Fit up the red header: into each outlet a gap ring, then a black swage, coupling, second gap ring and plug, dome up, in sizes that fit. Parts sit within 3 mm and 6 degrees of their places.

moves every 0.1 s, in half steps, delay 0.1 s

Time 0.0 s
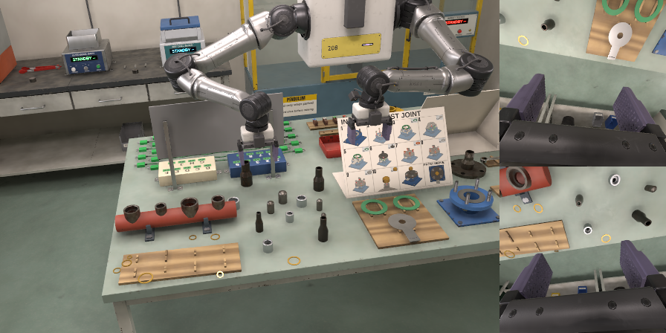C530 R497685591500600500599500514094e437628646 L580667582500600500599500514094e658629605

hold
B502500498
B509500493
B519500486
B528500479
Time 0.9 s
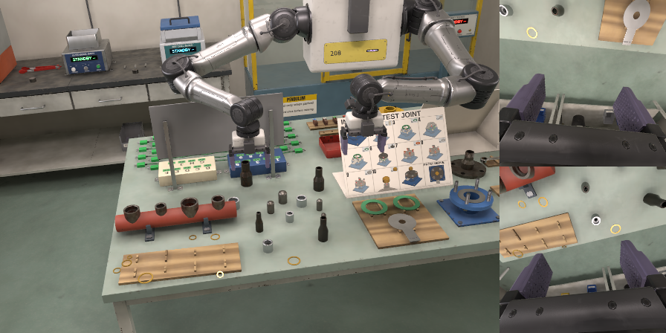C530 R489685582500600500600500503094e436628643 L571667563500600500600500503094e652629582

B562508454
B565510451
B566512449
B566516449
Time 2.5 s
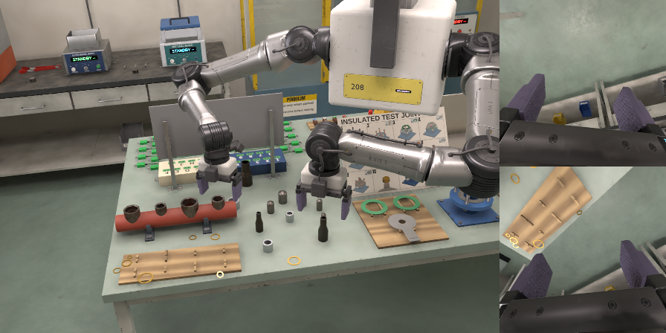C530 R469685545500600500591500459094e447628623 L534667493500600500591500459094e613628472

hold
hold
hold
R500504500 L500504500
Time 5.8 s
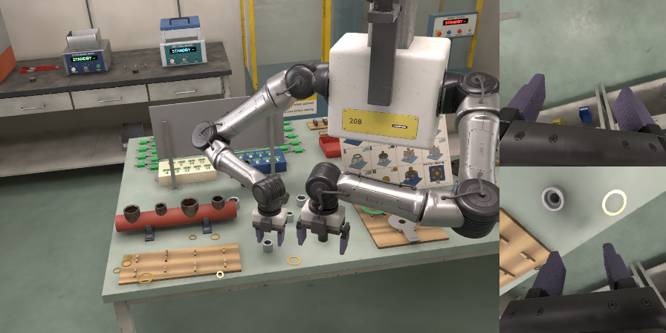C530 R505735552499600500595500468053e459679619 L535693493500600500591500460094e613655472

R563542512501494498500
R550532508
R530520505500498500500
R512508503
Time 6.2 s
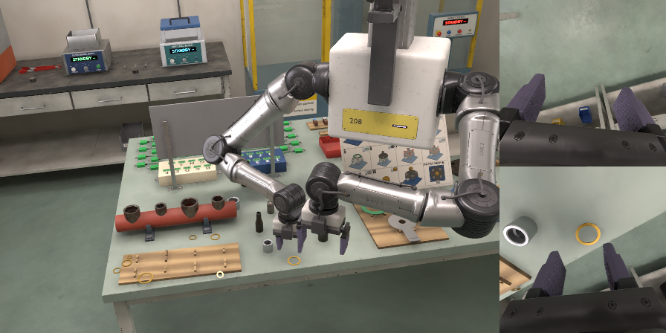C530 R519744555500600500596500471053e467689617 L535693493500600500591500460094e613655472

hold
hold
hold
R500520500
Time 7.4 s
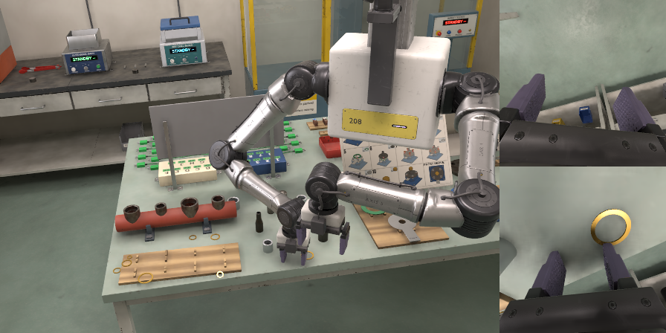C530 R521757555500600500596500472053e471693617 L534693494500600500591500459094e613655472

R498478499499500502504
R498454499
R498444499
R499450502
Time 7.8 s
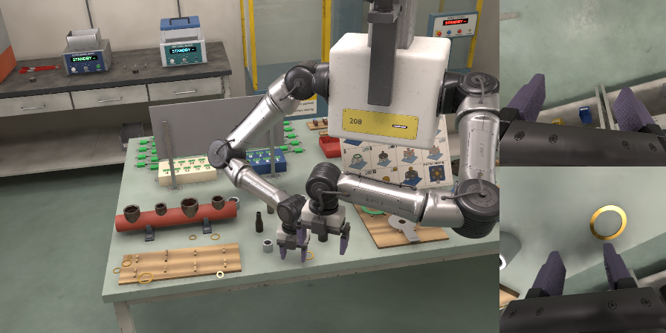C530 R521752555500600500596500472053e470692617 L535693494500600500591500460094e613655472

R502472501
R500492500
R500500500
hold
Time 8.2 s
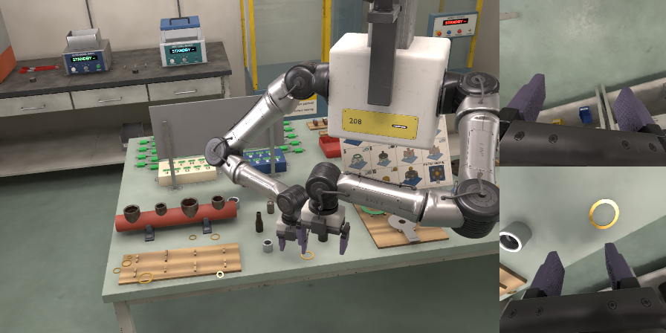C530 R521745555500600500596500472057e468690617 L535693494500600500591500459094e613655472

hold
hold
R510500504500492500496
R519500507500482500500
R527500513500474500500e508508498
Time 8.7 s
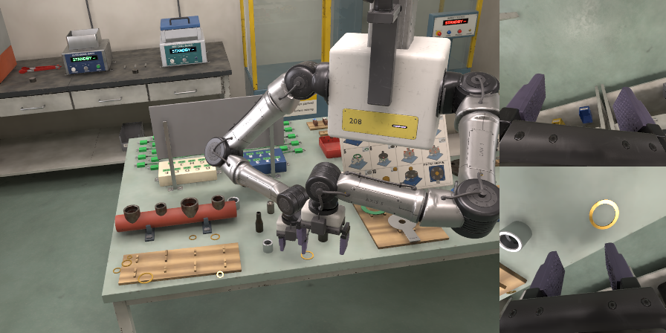C530 R521745555500600500597500474057e468690617 L535693493500600500591500460094e613655472

R533500516500468500500e509510496
R534500517500466500500e509510494
R531500515500468500500
R525500513500476500500
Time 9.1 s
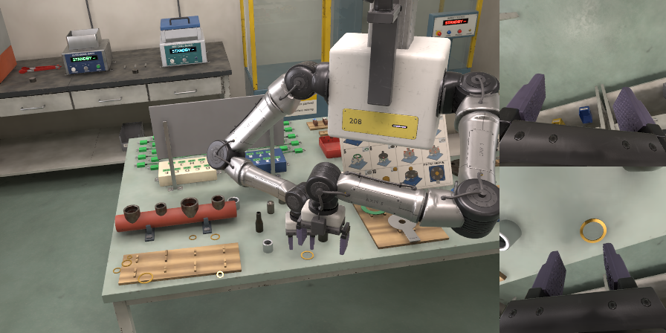C530 R528745559500600500600500496053e470692615 L535693494500600500591500459094e613655472

R518500509501484498500
R510500504501490498500
hold
R500500500
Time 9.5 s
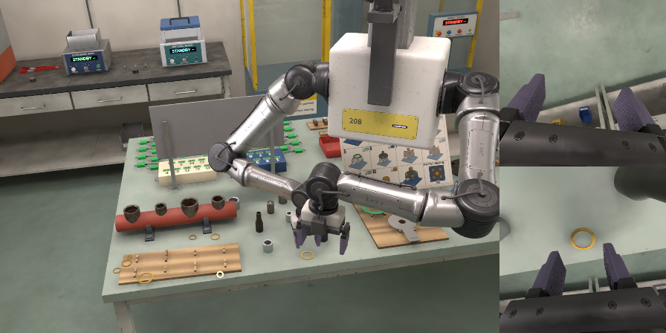C530 R532745561500600500599500510053e471693614 L535693494500600500591500459094e613655472

hold
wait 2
R500520500500494500500
R500540500500488500500
R500546500500490500500
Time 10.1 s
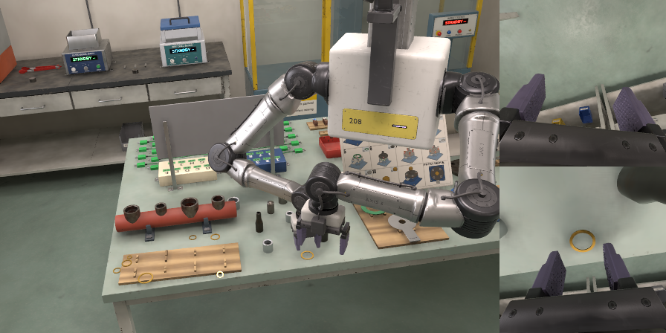C530 R532748561500600500599500514053e471693614 L535693494500600500591500459094e613655472

R500542500
R499534502500498500500
R500522500
R500510500
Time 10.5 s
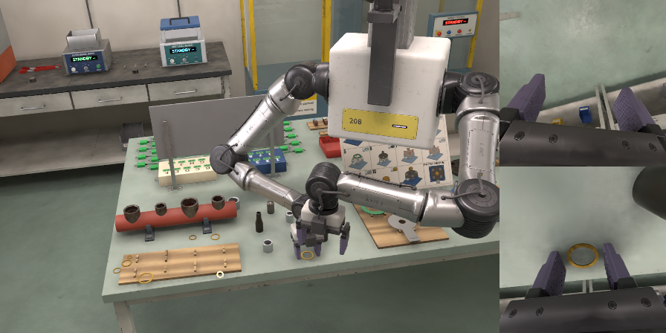C530 R532757561500600500598500517053e472695614 L535693494500600500591500460094e613655472

hold
hold
R500502500500500500485
hold
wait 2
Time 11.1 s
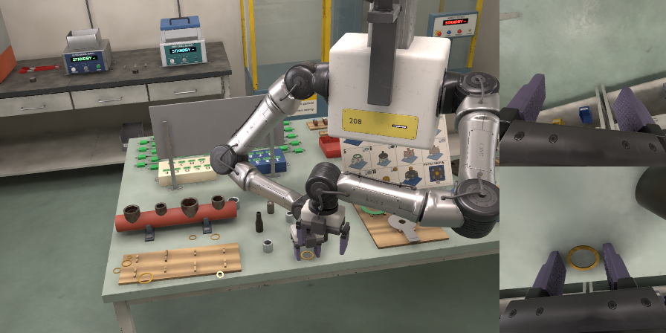C530 R532757561500600500598500517049e472695614 L535693494500600500591500459094e613655472

hold
hold
hold
R502502501500500500496
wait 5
R496478502500504500500
R485456505500508500500
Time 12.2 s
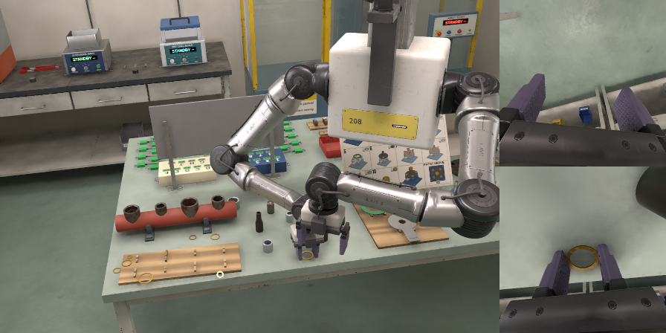C530 R532757561500600500598500517041e472695614 L534693493500600500591500459094e613655472

R455448511500520500500
R428450520500532500500e457444546
R420460525500538500500
R420470525500538500500
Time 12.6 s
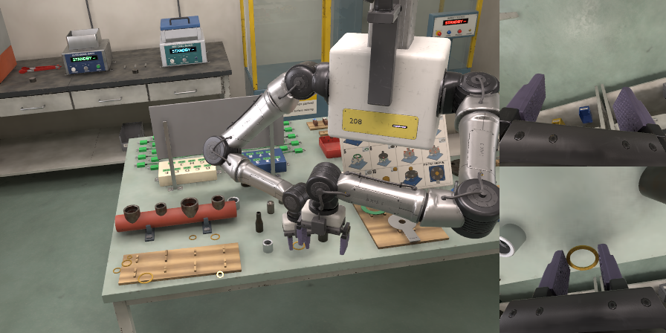C530 R523747563500600500600500503041e465687620 L535693493500600500591500460094e613655472

R421478523500538500500
R418482524500538500500
R418486524500538500500
R418486524500538500500
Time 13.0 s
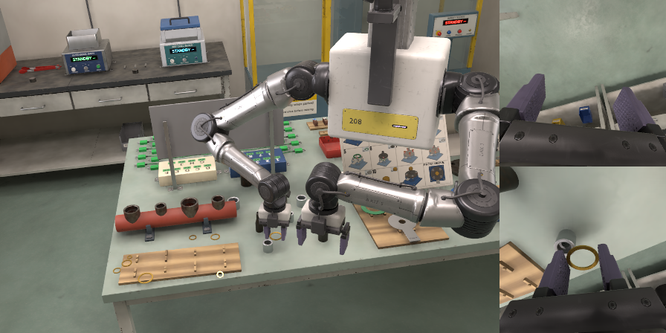C530 R505741568500600500596500474041e456671629 L535693493500600500591500459094e613655472

R419486522500538500500
R419486522500538500500
R420488525500538500500
R420488525500538500500
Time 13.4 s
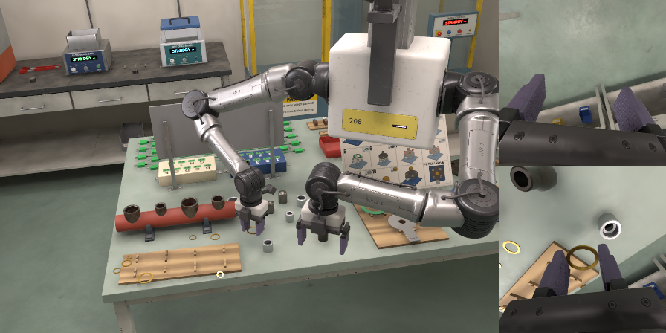C530 R487738573500600500585500447041e450653635 L535693494500600500591500459094e613655472

R418486524500538500500
R419486522500538500500
R419488522502538501500
R418488524502538501500
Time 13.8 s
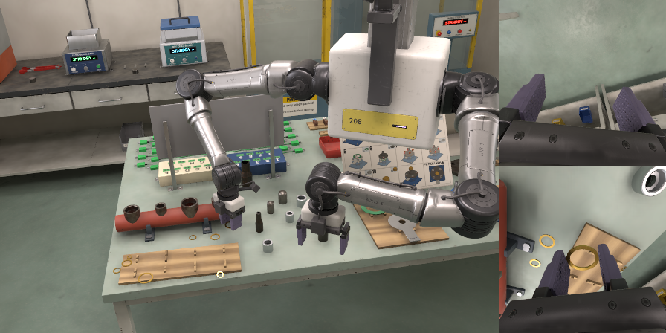C530 R470736578500600500566500424041e448637638 L535693494500600500591500459094e613655472

R418486524500538500500
R418486524500538500500
R420486525500538500500
R421486523499538502500
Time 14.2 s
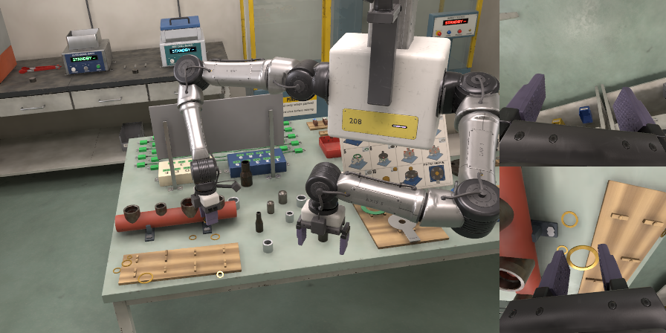C530 R452733583500600500541500409041e447626638 L535693494500600500591500459094e613655472

R418486524499538502500
R418488524500538500500
R418488524500538500500
R421488523502538501500
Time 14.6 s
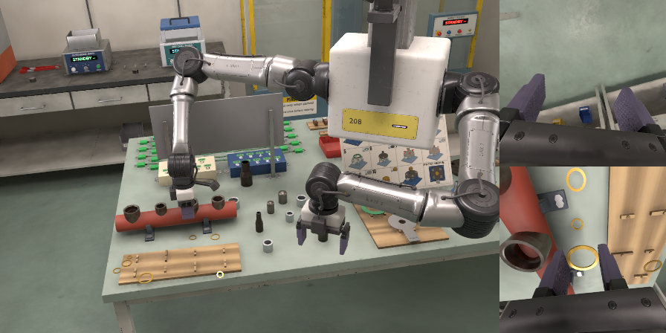C530 R434730589500600500513500401041e447620638 L535693494500600500591500459094e613655472

R421488523502536501500
R420490525500536500500
R420492525500538500500
R419494522500538500500
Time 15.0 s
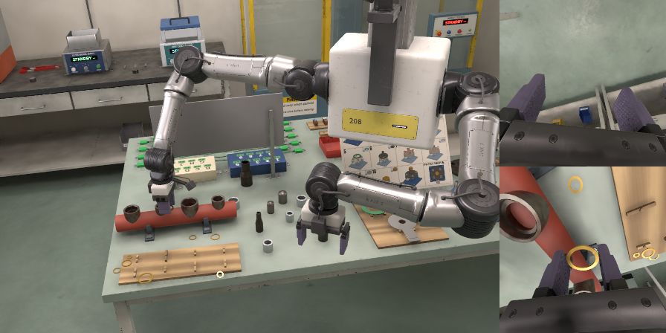C530 R416727594500600500484500401041e447620638 L535693493500600500591500460094e613655472

R419494522499538502500
R421494523501538503500
R423494524502536501500
R428494520500534500500
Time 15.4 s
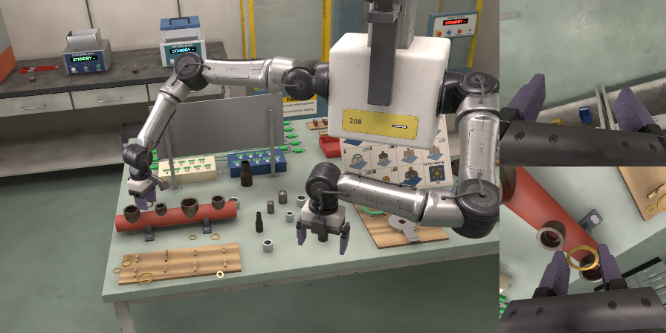C530 R398726599500600500456500410041e447626638 L535693494500600500591500460094e613655472

R444496517500528500500
R461498513502520501500
R480500506
hold
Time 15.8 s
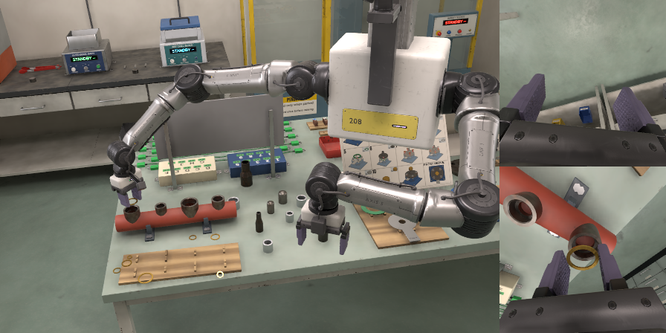C530 R386725603501600500438500422041e447635636 L535693494500600500591500460094e613655472

R500500500
hold
R499502502
R499518502
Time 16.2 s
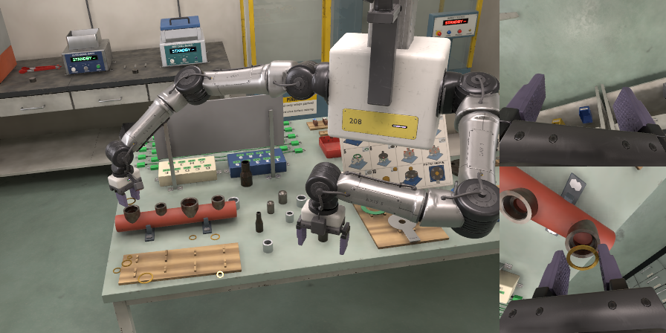C530 R385725603500600500437500422041e447636635 L535693494500600500591500460094e613655472

R499532502
R500534500
R500526500
R498516499
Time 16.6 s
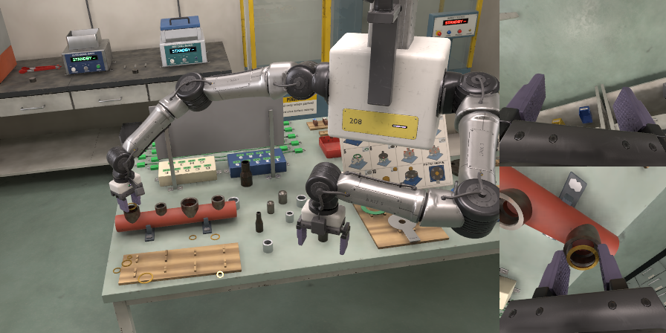C530 R385731603500600500437500422041e447641634 L535693493500600500591500460094e613655472

R500510500
R500504500
hold
hold
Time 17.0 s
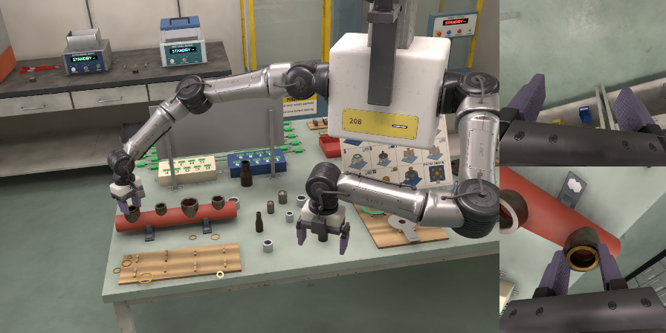C530 R385733603500600500437500422041e447644633 L535693494500600500591500459094e613655472

hold
R500500500500502500510
R500500500500502500508
hold
hold
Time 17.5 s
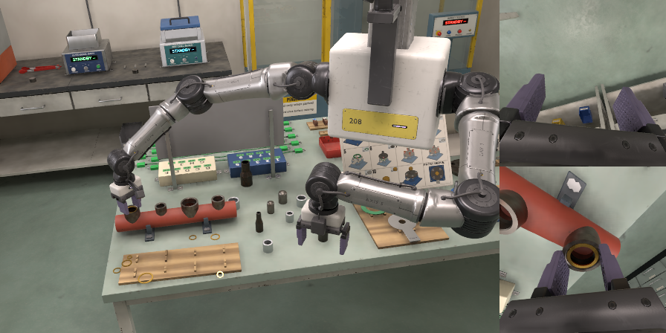C530 R385733603500600500437500422048e447644633 L535693494500600500591500459094e613655472

hold
hold
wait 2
R503482492500500500505
R507468481
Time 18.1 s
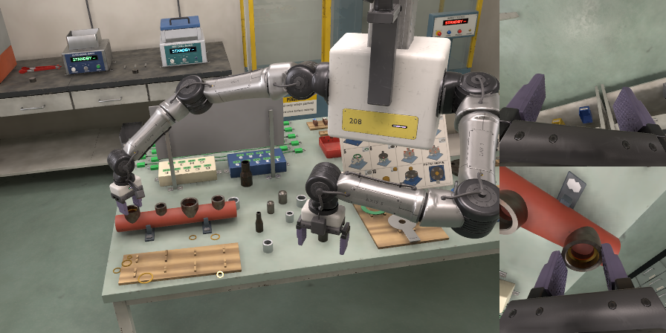C530 R385732603500600500437500423049e447644633 L535693494500600500591500459094e613655472

R514472452
R525488423
R530504408
R530514408
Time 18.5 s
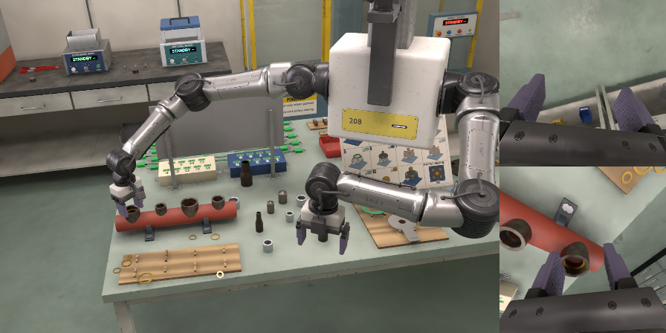C530 R389728590500600501437500423054e447641633 L535693494500600500591500459094e613655472

R528520411
R528526411
R529528410
R531528411
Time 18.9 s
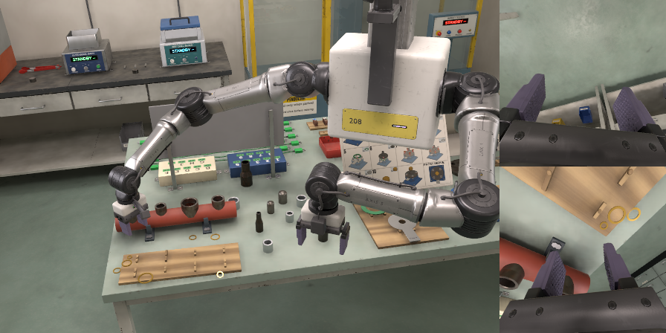C530 R395732571500600500437500423054e447651625 L535693494500600500591500459094e613655472

R530528412
R527530413
R527528417
R526526422
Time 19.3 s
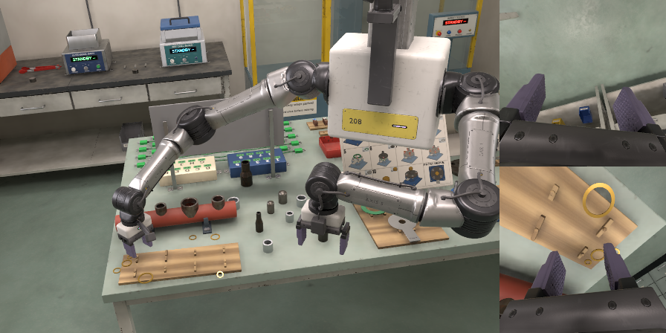C530 R402739551500600500437500422054e448661613 L535693494500600500591500459094e613655472

R521520437
R515514455
R507506478
R502502494
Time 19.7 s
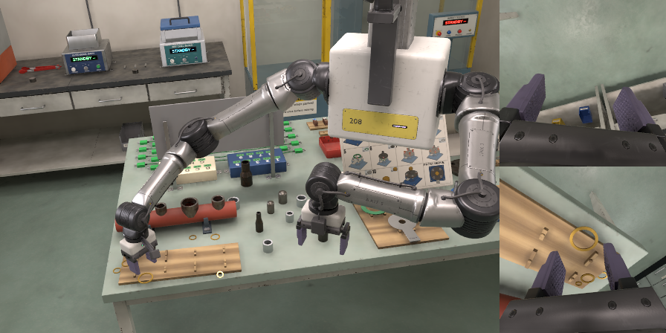C530 R406743539500600500437500423054e451667601 L535693493500600500591500460094e613655472

hold
hold
R498520503
R495542504
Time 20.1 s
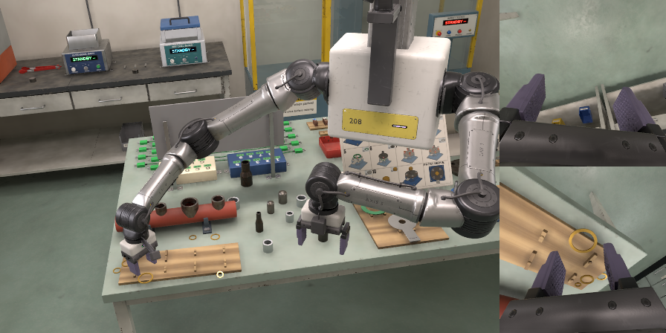C530 R406743539500600500437500422054e451667601 L535693494500600500591500459094e613655472

R498548503
R499542502
R499532502
R499522502
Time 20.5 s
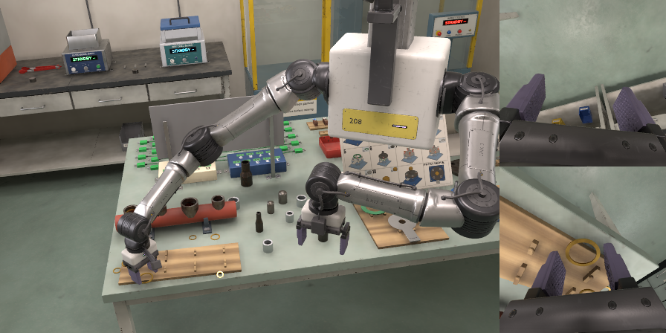C530 R405753540500600500437500423054e453672596 L535693493500600500591500460094e613655472

R500512500
hold
hold
R502502501500500500490
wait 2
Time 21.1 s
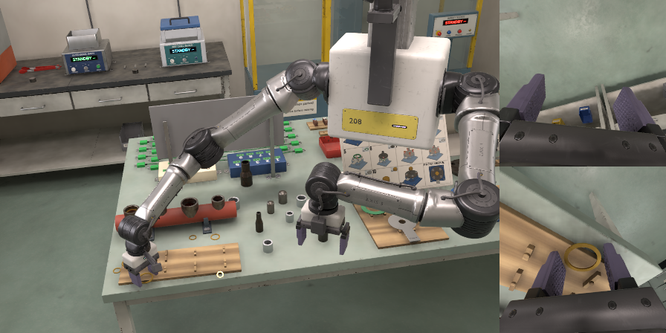C530 R405755540500600500437500422054e454673595 L534693493500600500591500459094e613655472

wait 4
R500502500500500500496
hold
hold
R501478506
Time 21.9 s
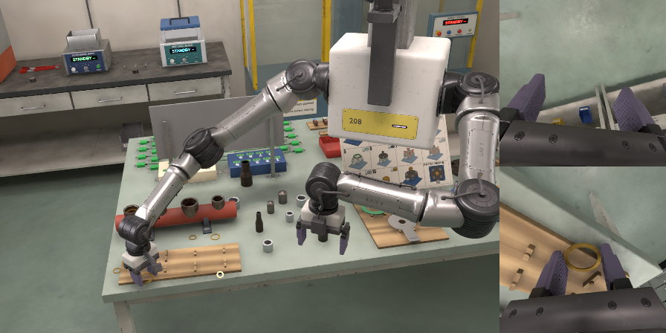C530 R405755540500600500437500422047e454673595 L535693494500600500591500459094e613655472

R506454516
R517446548
R532452580
R540458597
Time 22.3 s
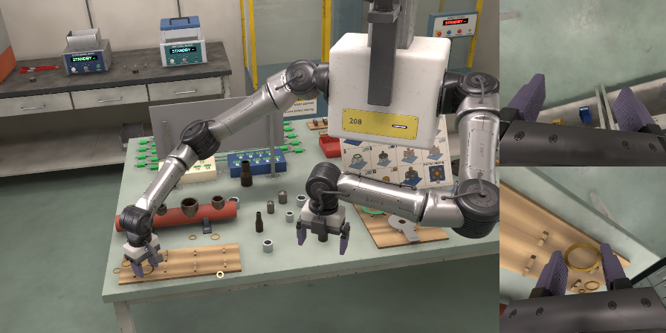C530 R407747544499600500437500423047e451668605 L534693493500600500591500459094e613655472

R542458598
R541458595
R542460598
R542462598
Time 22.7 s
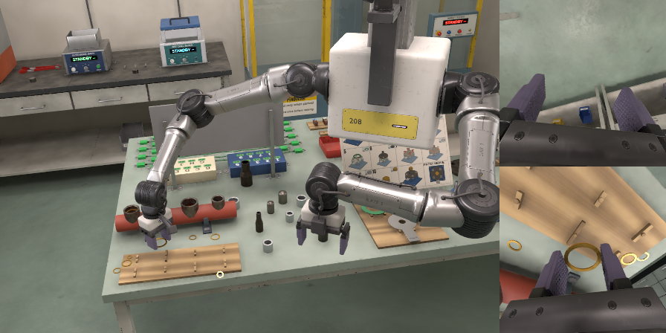C530 R416738566499600500437499422047e447650629 L535693493500600500591500459094e613655472

R542462598
R541464600
R541466600
R540472597
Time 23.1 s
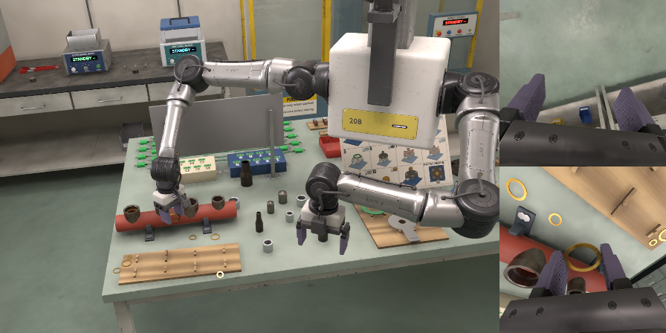C530 R425730587499600500437500422047e447624638 L535693493500600500591500460094e613655472

R539478591
R532486573
R522490552
R512494526
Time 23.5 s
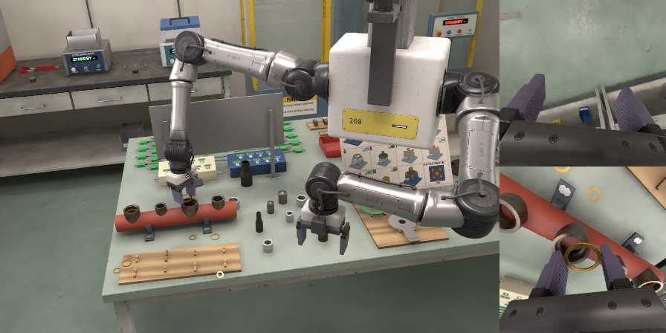C530 R433725606500600500437500422047e449606639 L535693494500600500591500460094e613655472

R504498509
hold
hold
R500518500
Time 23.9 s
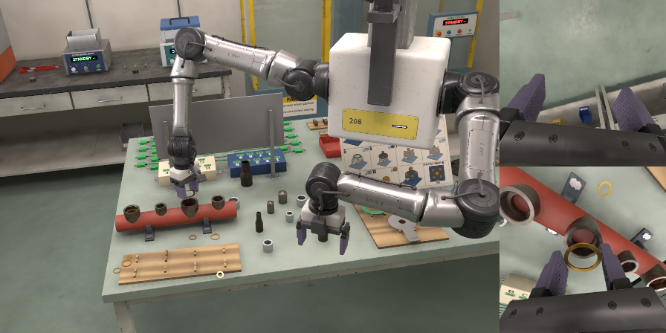C530 R434725610500600500437500422047e450603639 L535693493500600500591500460094e613655472

R498534499
R501536498
R501528498
R498518499
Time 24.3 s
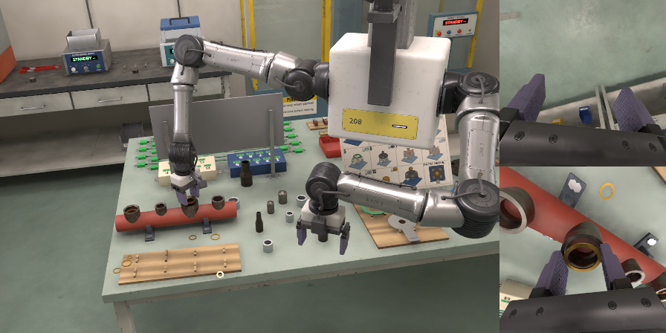C530 R435731610500600500437500422047e449609639 L535693493500600500591500460094e613655472

R497510501
hold
hold
R502502501500500500510
R502502501500500500508
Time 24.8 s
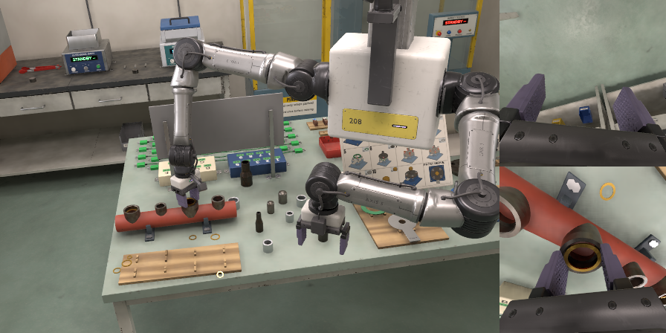C530 R434733610500600500437500422047e448612639 L535693494500600500591500459094e613655472

hold
hold
R502502501
hold
